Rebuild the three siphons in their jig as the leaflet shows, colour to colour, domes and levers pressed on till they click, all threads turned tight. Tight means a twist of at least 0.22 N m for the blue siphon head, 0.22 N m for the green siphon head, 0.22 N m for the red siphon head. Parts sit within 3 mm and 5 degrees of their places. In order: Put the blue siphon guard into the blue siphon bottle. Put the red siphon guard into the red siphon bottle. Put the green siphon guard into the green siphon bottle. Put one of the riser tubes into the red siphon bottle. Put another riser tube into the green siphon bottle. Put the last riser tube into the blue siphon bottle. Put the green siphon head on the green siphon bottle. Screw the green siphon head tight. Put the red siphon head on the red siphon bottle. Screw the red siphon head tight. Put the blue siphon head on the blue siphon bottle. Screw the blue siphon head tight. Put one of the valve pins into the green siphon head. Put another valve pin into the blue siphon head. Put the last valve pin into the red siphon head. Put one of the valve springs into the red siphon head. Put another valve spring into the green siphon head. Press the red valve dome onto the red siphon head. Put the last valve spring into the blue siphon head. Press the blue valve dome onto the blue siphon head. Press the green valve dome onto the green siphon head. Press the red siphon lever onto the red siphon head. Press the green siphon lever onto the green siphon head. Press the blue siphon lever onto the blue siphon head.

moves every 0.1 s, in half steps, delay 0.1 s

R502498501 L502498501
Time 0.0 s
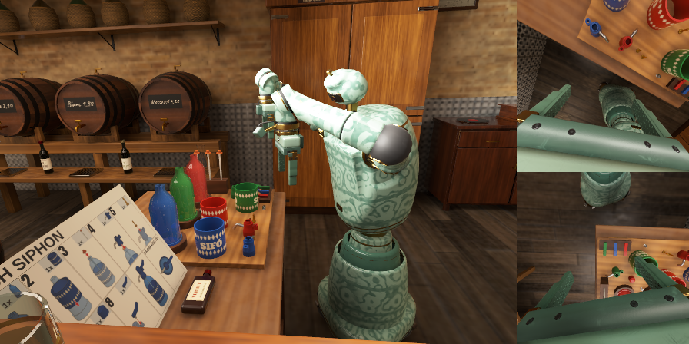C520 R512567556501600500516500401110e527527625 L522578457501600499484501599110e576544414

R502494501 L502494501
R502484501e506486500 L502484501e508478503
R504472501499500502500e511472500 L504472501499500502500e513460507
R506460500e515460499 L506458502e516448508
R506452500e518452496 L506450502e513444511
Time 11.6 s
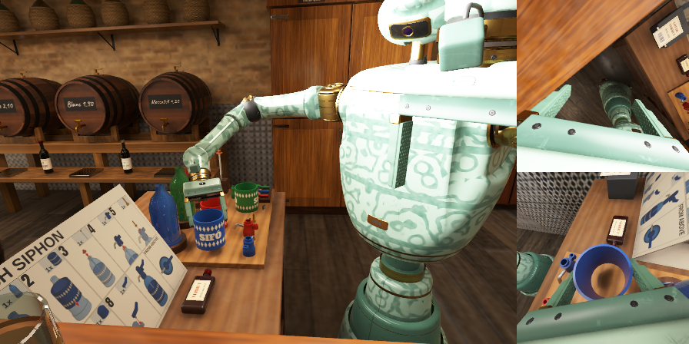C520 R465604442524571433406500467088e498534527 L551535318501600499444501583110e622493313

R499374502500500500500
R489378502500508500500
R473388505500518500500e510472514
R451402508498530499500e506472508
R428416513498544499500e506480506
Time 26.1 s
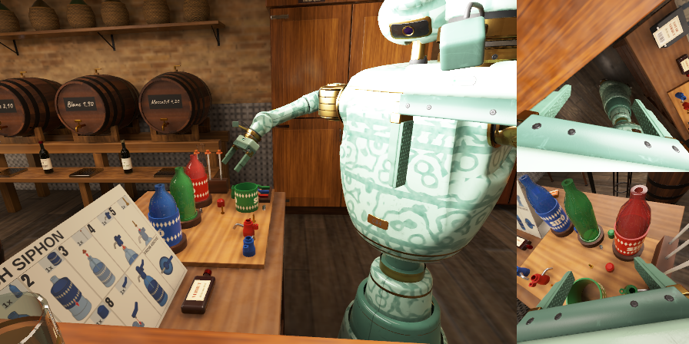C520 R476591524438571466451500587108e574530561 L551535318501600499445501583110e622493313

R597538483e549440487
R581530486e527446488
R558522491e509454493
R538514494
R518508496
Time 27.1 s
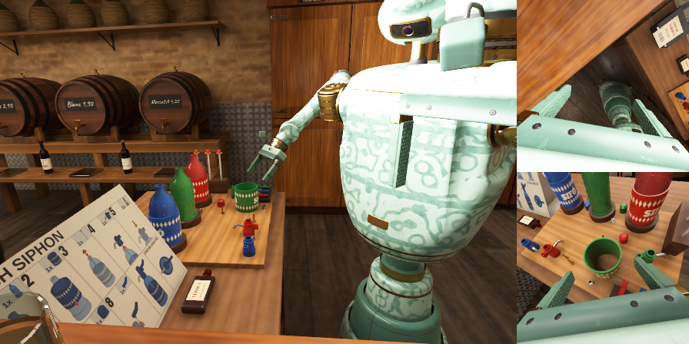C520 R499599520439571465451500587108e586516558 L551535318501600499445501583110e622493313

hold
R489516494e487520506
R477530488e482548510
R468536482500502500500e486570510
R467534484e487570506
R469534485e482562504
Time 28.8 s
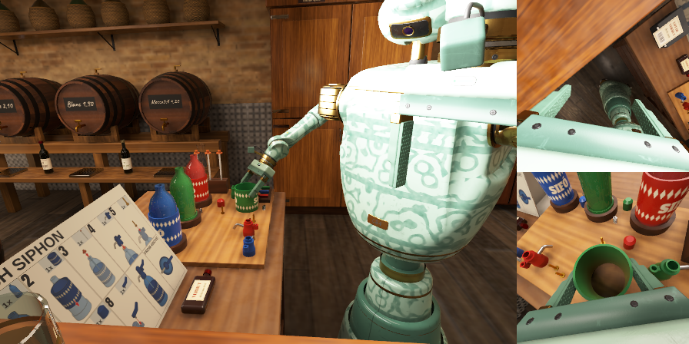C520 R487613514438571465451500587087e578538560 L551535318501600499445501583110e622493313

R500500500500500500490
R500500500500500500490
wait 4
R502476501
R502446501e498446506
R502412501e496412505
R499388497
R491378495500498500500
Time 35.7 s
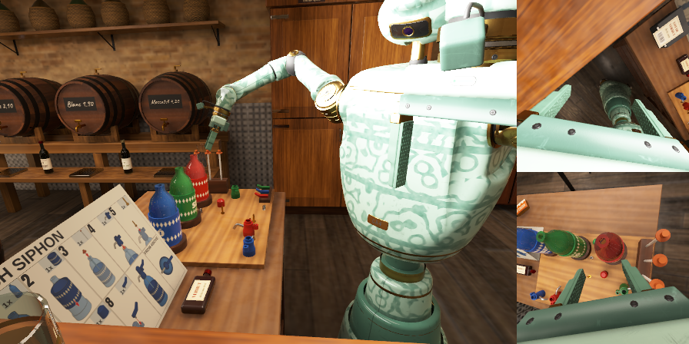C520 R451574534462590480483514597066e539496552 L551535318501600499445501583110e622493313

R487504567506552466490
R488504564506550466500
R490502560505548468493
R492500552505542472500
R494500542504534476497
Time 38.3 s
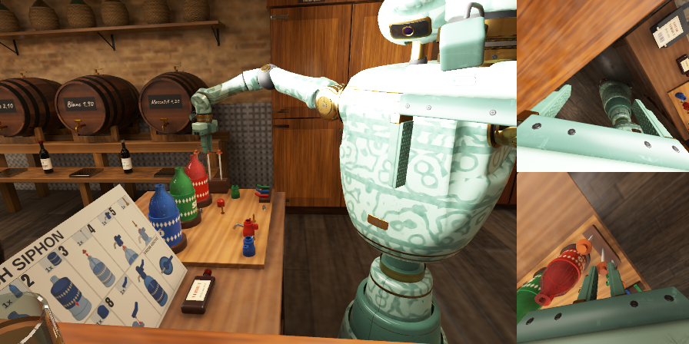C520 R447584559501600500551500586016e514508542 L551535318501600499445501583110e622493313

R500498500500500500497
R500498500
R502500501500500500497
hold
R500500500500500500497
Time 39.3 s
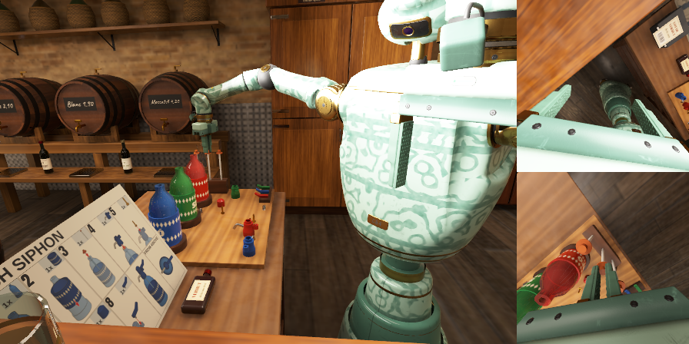C520 R447584559501600500551500586011e514508542 L551535318501600499445501583110e622493313

R501418498500498500500
R500396494
R497386484500496500500
R493388472500492500500
R487394457500488500500
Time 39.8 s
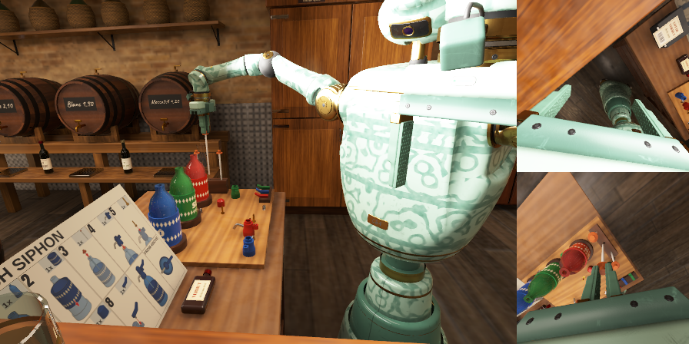C520 R447560557501600500549500587011e516497539 L551535318501600499445501583110e622493313

R484398443500486500500
R479404431500482500500
R476408424500480500500
R477418426498480499500
R480432436498482499500
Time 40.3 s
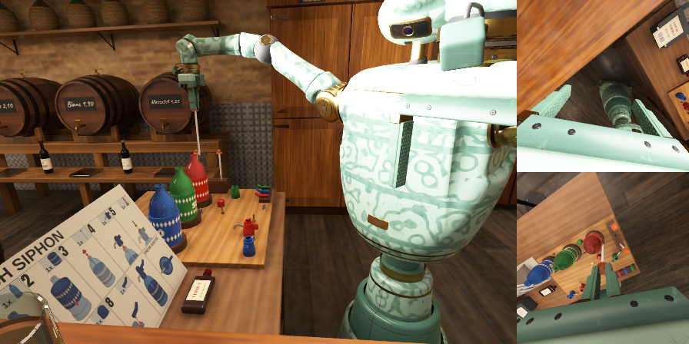C520 R441534540500600501535499594011e512485526 L551535318501600499445501583110e622493313

R486460455500488500500
R492488470500492500500
R497510484
R498518495
R500514500
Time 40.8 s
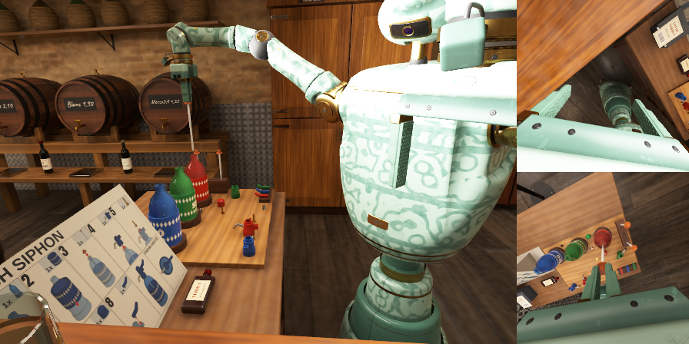C520 R438529531501600501527499596011e509482518 L551535318501600499445501583110e622493313

hold
hold
hold
hold
R499508502
R497518503
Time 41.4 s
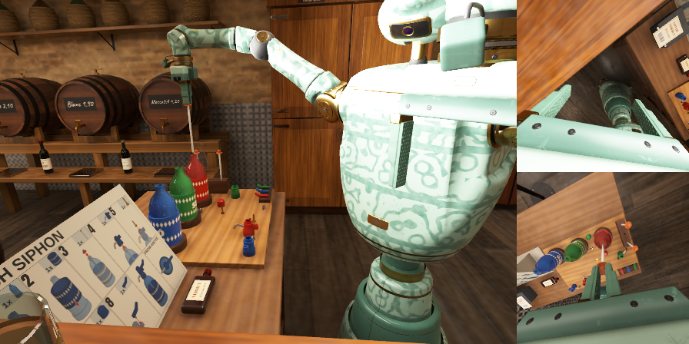C520 R438530531501600500527499596011e509482519 L551535318501600499444501583110e622493313

R499524504
R499528502
R502546501
R502566501
R502582501
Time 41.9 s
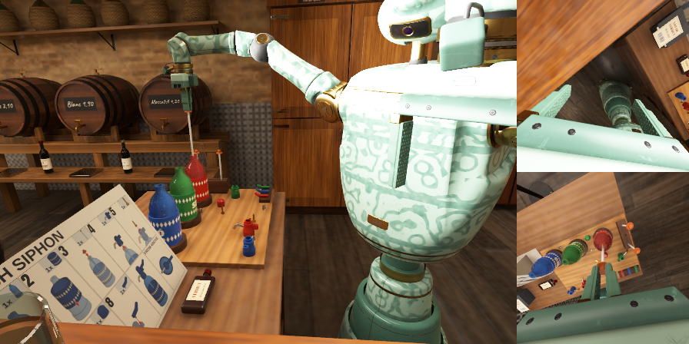C520 R437538531501600500527499596011e509484522 L551535318501600499445501583110e622493313

R500592500
R500596500e498540531
R500594500
R500586500
R500576500
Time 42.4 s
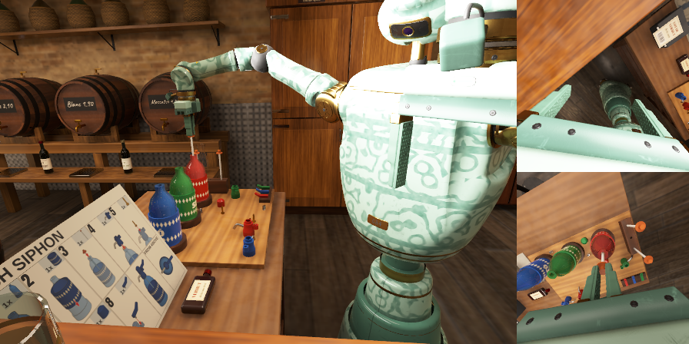C520 R438562531501600500527499596011e509493529 L551535318501600499445501583110e622493313

R501558498
R502540501
R502526501
R502520501
R500510500
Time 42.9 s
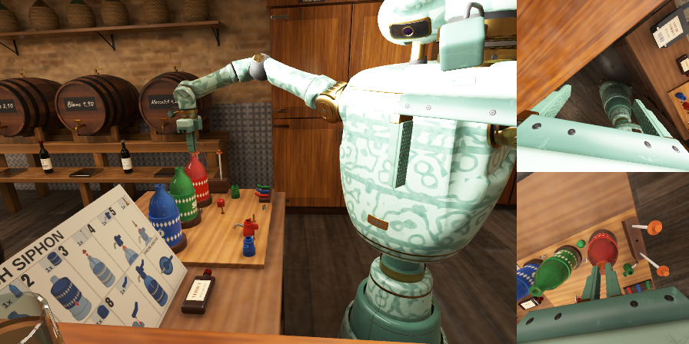C520 R438576531501600500527500596011e507499531 L551535318501600499445501583110e622493313

R500502500500500500521
hold
hold
hold
hold
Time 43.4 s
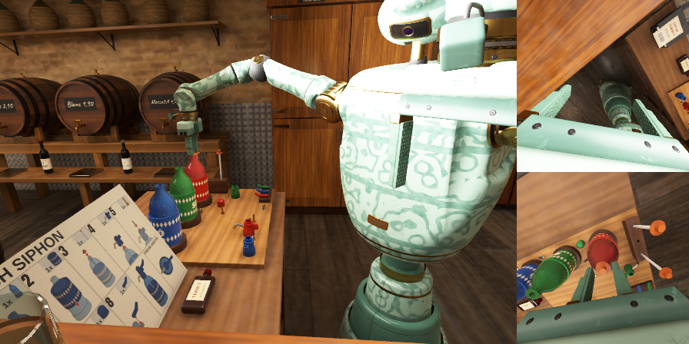C520 R438578531501600500527500596032e507500531 L551535318501600499445501583110e622493313

hold
R500478500
R501460504499500502500
R500462519501500504500
R499482540502502507500
R494500572504506512500
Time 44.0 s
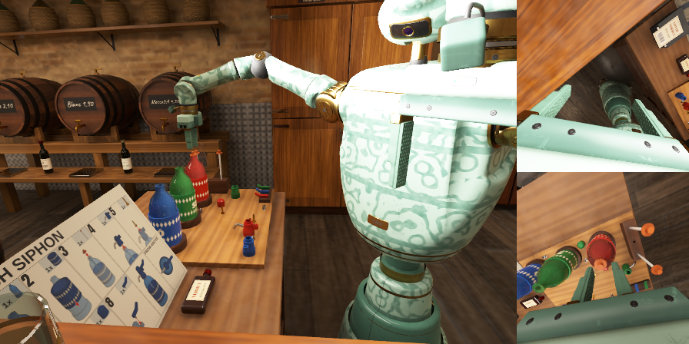C520 R438571534499600501527500596032e508498532 L551535318501600499445501583110e622493313

R492512597505508515500
R493514599505508515500
R495512587505508515503
R495508564504506512500
R496504541502504507500
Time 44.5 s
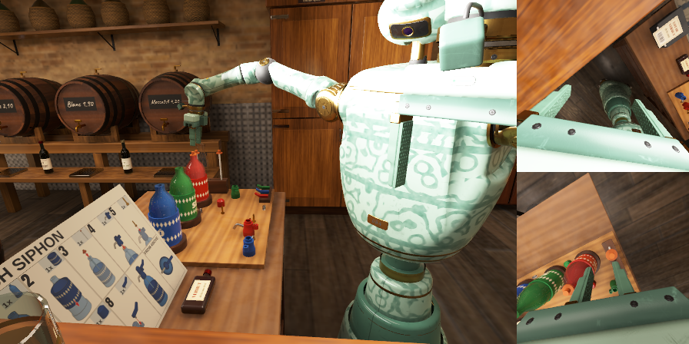C520 R436574556486599505534500594035e512503539 L551535318501600499445501583110e622493313

R499502521
hold
R500500500502500501500
hold
hold
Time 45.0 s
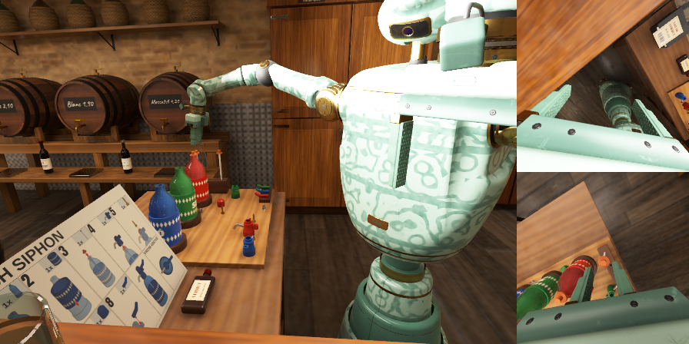C520 R435575560484599506535500594035e513505540 L551535318501600499444501583110e622493313

hold
R499512502500500500497
R497524501
R495534502500502500497
R494532504
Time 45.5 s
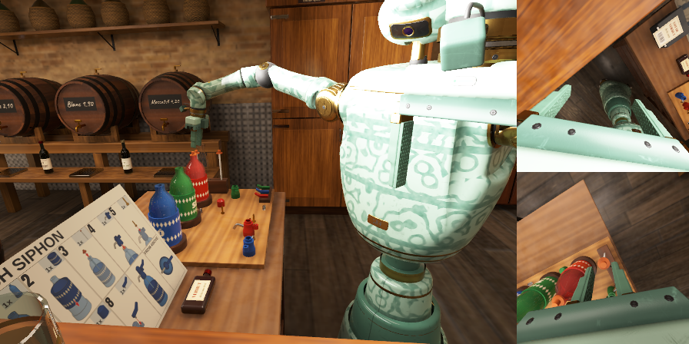C520 R435578560484599506535500594029e512506540 L551535318501600499445501583110e622493313

R497528503500500500497
R497520501
R499510502500500500497
hold
R500500500500500500497
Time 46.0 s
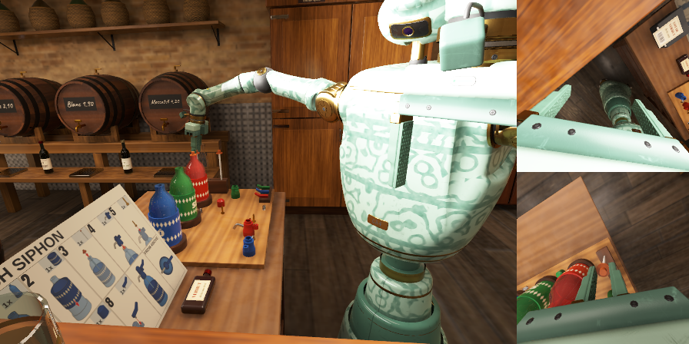C520 R434584561485599506535500594023e511511540 L551535318501600499445501583110e622493313

hold
R500498500500500500497
hold
R502498501500500500497
hold
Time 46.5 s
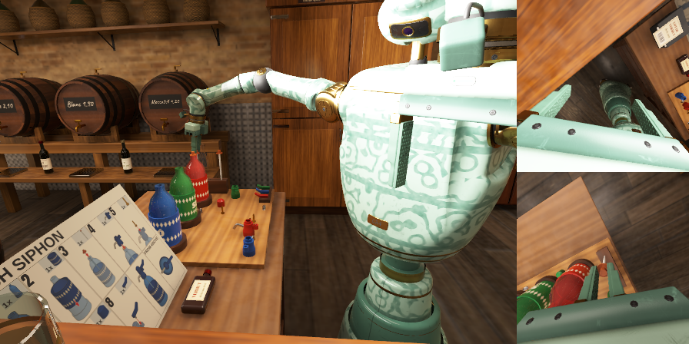C520 R434583560485599506535500594014e510511540 L551535318501600499444501583110e622493313

R501500498502500501497
hold
R500500500500500500497
hold
hold
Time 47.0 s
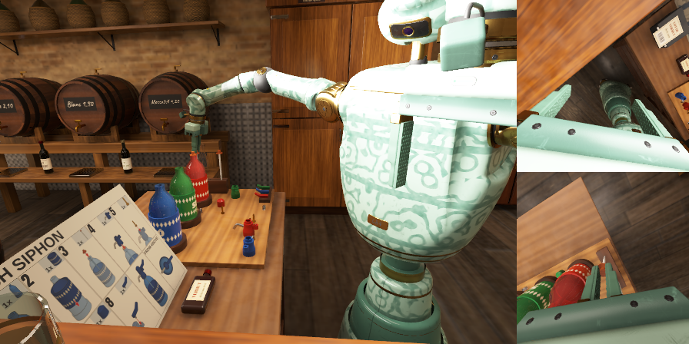C520 R434584560485599507535499594011e510511540 L551535318501600499444501583110e622493313

R502500501
hold
hold
R500474500
R500446500
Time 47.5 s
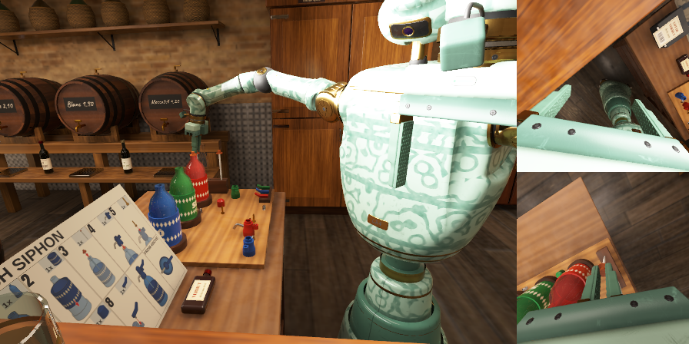C520 R434583560485599506535499594011e511511540 L551535318501600499444501583110e622493313

R501410498
R503386499
R502372501
R502370501
R501370498
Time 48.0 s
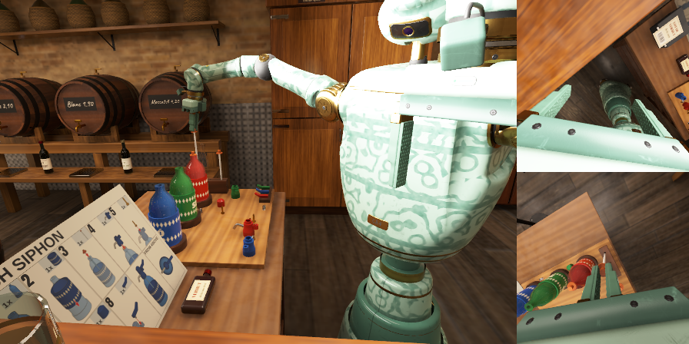C520 R434557560484599507535499594011e512499536 L551535318501600499444501583110e622493313

R502374494500498500500
R502388477500494500500
R499410460500490500500
R500438434500484500500
R501464413500478500500
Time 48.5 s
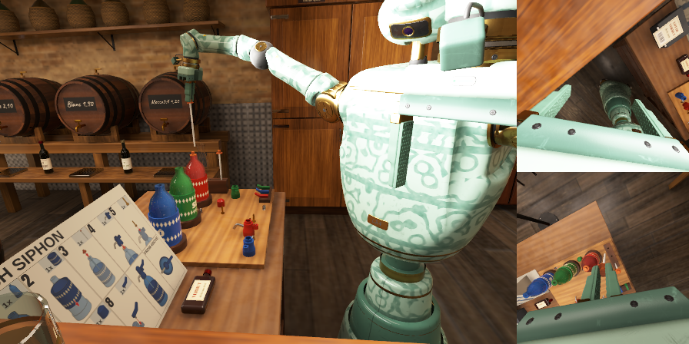C520 R433528554484598506530499595011e508490526 L551535318501600499445501583110e622493313

R502486391500472500500
R501502375498468499500
R501508369498466499500e514476490
R499510368500466500500e505482485
R499510368500468500500
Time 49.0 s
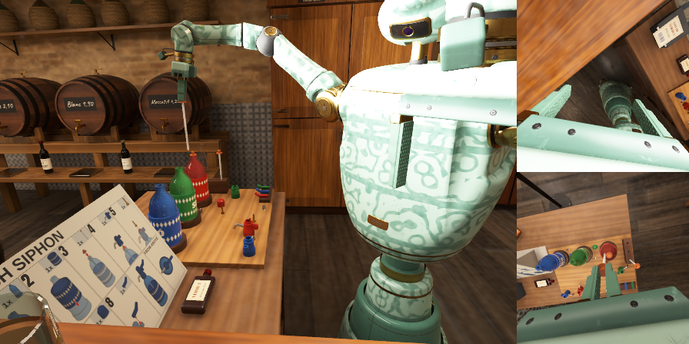C520 R433527524483599501504499600011e515479523 L551535318501600499445501583110e622493313

R500510373498468499500
R501510388498472499500
R501508407498476499500
R500506432497482501500
R500504458497488501500e491504495
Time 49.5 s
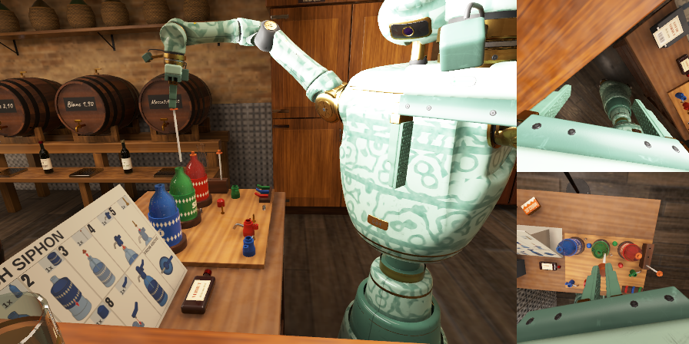C520 R433529495484599498478499598011e512476515 L551535318501600499445501583110e622493313

R501502479e495506502
Re497504503
hold
hold
hold
R500508500
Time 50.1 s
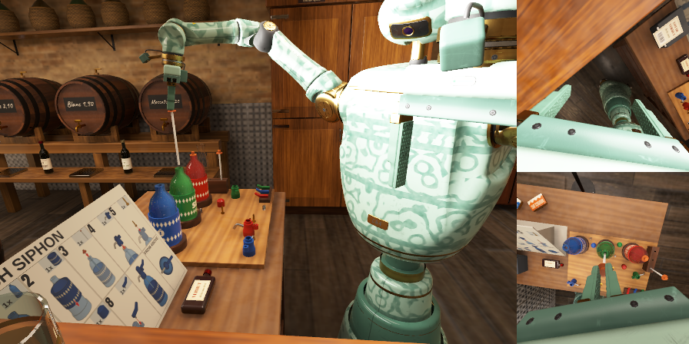C520 R433530491484599496475500597011e511476514 L551535318501600499445501583110e622493313

R498518499
R498524499
R500526500
R502544501
R502564501
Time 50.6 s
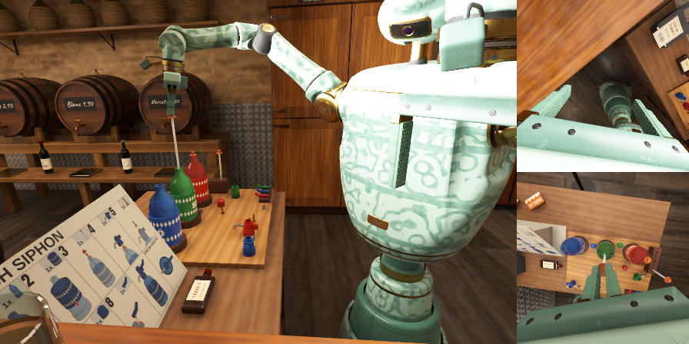C520 R433535490484599496475500597011e511478515 L551535318501600499444501583110e622493313

R501582503
R501592503
R502596501
R503594499
R503588499
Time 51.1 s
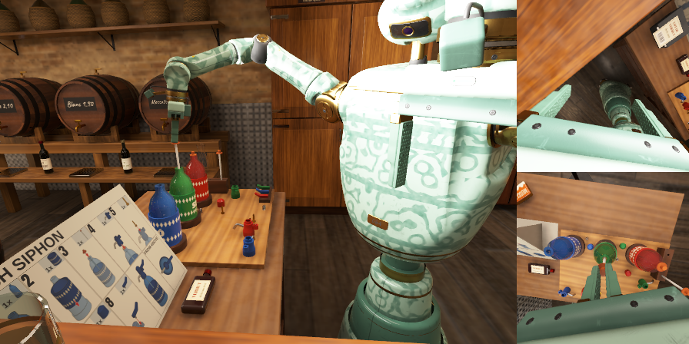C520 R433559491484599496475500597011e507485520 L551535318501600499444501583110e622493313

R500578500
R500560500
R502542501
R502528501
R502520501
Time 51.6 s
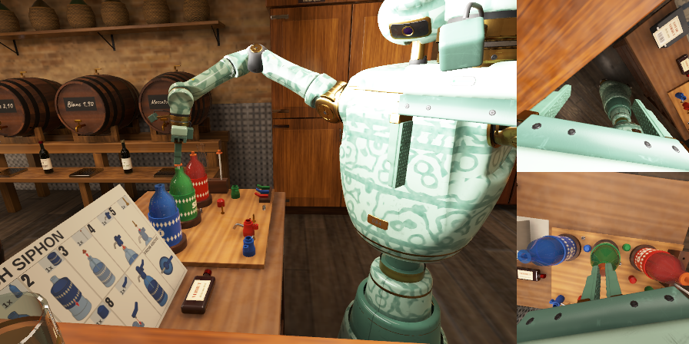C520 R433575491484599496475500597011e503492520 L551535318501600499445501583110e622493313

R500510500
R500502500500500500521
hold
hold
hold
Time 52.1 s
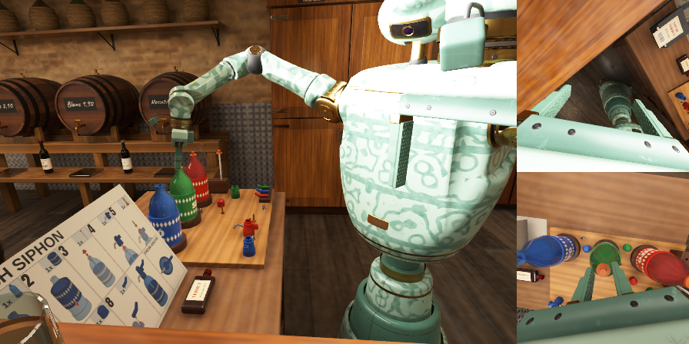C520 R433578491484599496475500597032e502493520 L551535318501600499445501583110e622493313

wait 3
R502478501
R502458505
R510460520500504500500
R519476543500508500500
R531494576500514500500
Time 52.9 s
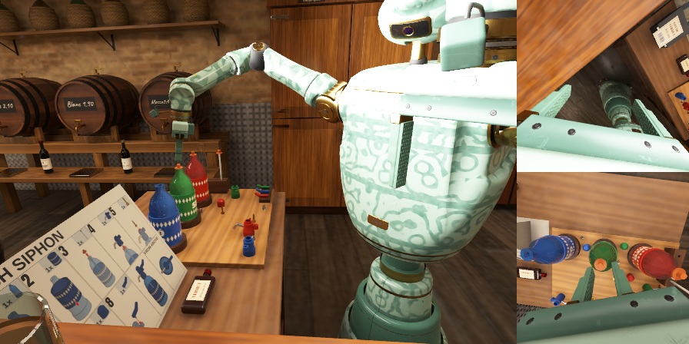C520 R434571493484599496477500597032e505491522 L551535318501600499445501583110e622493313

R540504603500518500500
R546508616500522500500
R550508619501522498500
R551508622503522499500
R550508623503524499503
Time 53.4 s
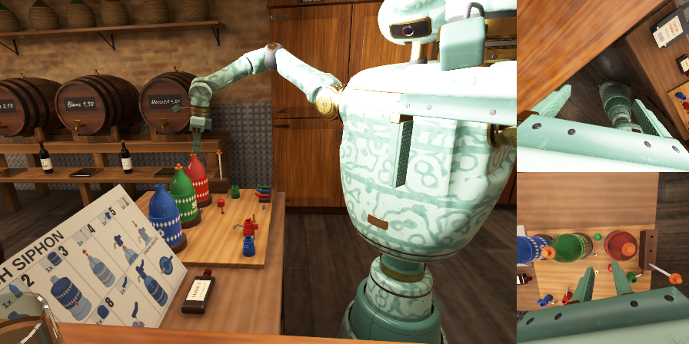C520 R445572521483599498494501600032e518490537 L551535318501600499444501583110e622493313

R551508622501524498500
R548508618503522499500
R542508604503520499500
R535504587503516499500
R526502564500512500500
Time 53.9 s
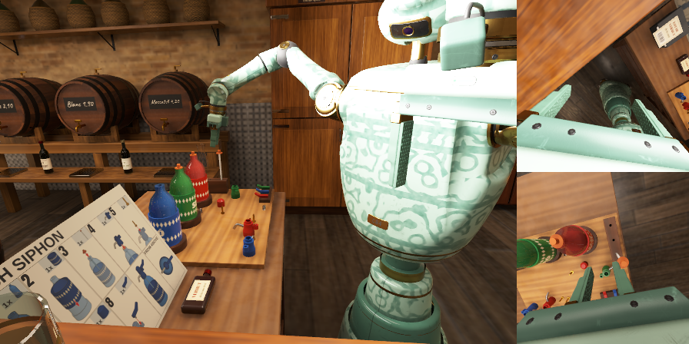C520 R457574550483599502514500599035e532489545 L551535318501600499444501583110e622493313

R517502542500508500500
R507500522
hold
hold
hold
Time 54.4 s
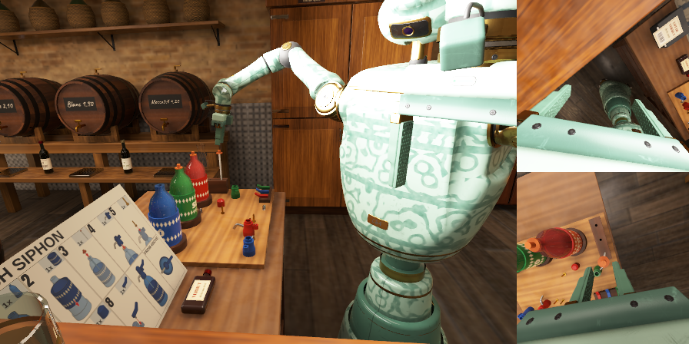C520 R460574557483599503518500598035e535489546 L551535318501600499444501583110e622493313

hold
R499512502502500501497
R497526501
R496534501501500498497
R496532501500500500497
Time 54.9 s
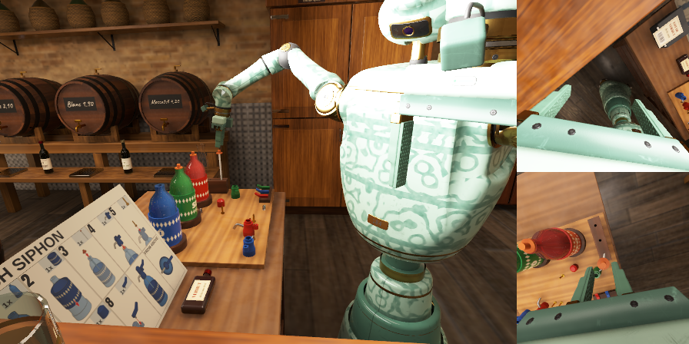C520 R460578557483599504518500598030e534490547 L551535318501600499445501583110e622493313

R496526501500500500497
R497520501500500500497
R499510502500500500497
R500504500500500500497
R501500498500500500497
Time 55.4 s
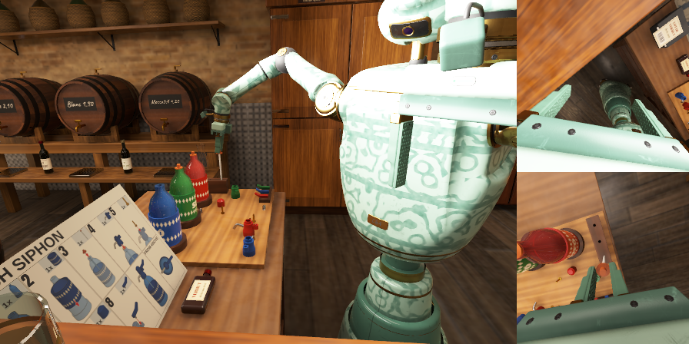C520 R459583558484599503518499598023e531494547 L551535318501600499445501583110e622493313

R500498500500500500497
R500498500500500500497
R502500501500500500497
R502500501500500500497
R500498500500500500497
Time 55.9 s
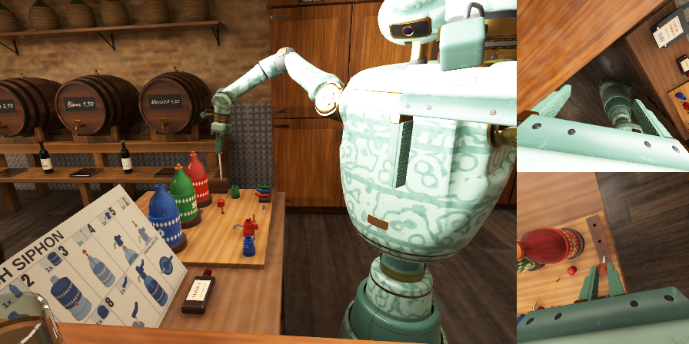C520 R459584557484599504518499598015e531494547 L551535318501600499445501583110e622493313

R500498500500500500497
R500500500500500500497
R502500501500500500497
hold
hold
R500500500
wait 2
R500476500
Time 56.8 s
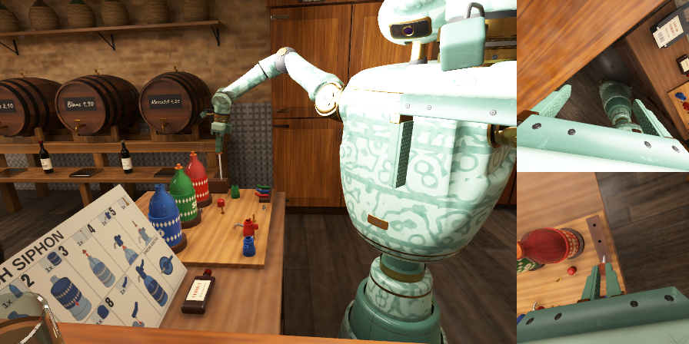C520 R459583557484599504518499598011e531494547 L551535318501600499445501583110e622493313

R500450500
R503416499
R503392499
R498382493
R496388482500498500500
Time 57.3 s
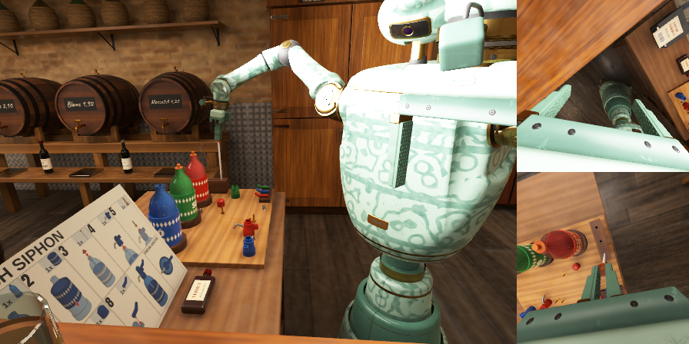C520 R459568557484599504518499598011e535487545 L551535318501600499445501583110e622493313

R490402463500492500500
R484418443500488500500
R477438420498484499500
R473452402498482499500
R471462388500480500500
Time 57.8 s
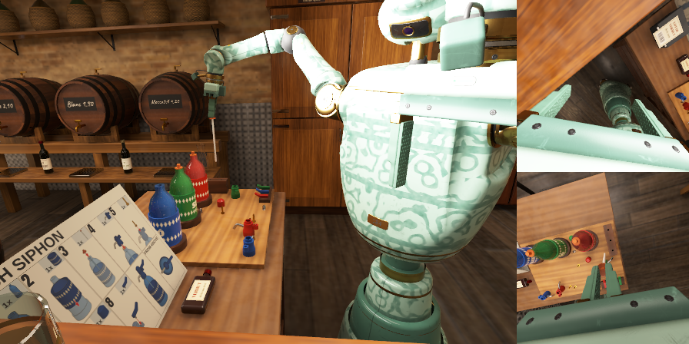C520 R455544545484599502510499599011e536477537 L551535318501600499445501583110e622493313

R469466381500478500500
R468468379498478499500e463498472
R468468381497478501500e459504473
R467468383497478501500e457502466
R467468383499476502500e451502458
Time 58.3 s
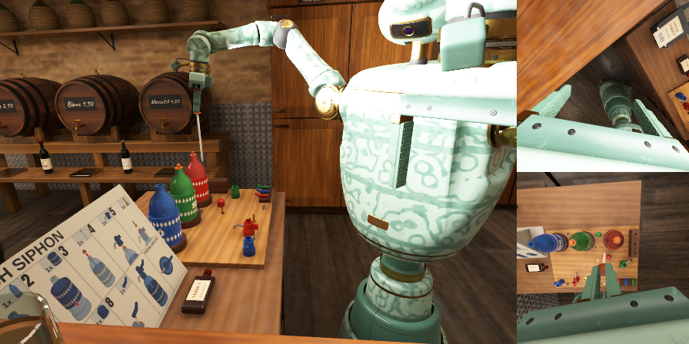C520 R447535515484599499491499600011e527473528 L551535318501600499445501583110e622493313

R468468381500476500500e448508454
R468468381498478499500e447508445
R468468381497478501500e445512440
R467466383497478501500e445516434
R467466383497478501500e443522425
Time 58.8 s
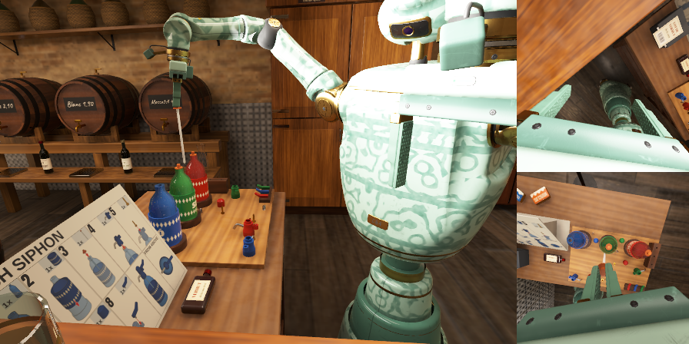C520 R438526483485599497470499596011e513474514 L551535318501600499445501583110e622493313

R467470383497478501500e446528418
R470486396497480501500e453532422
R477502416499484502500e462530434
R483522445499490502500e475526464
R490538469499494502500
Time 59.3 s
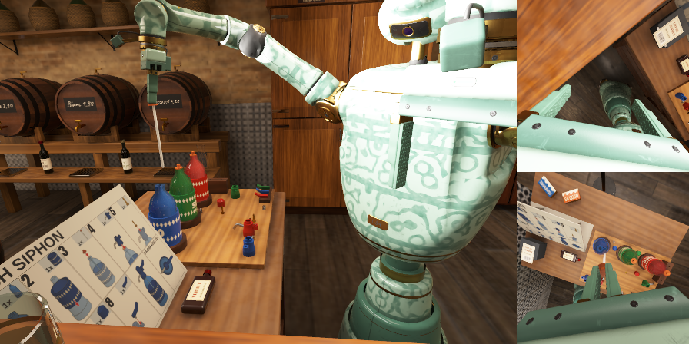C520 R430521455486599493453500588011e500481494 L551535318501600499445501583110e622493313

R495542490
R499534497
R500516500
hold
hold
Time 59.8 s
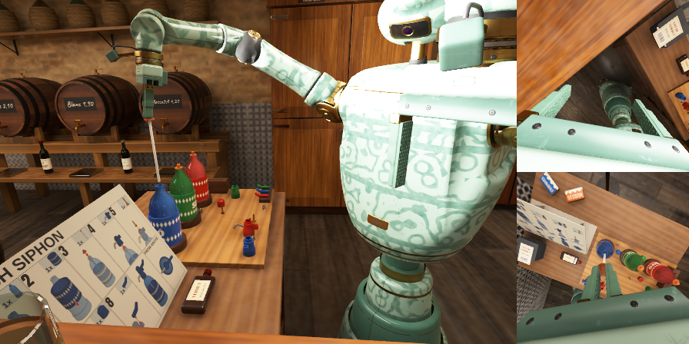C520 R428530451486599493451499587011e497485493 L551535318501600499445501583110e622493313

hold
R501500503
hold
hold
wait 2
R500508500
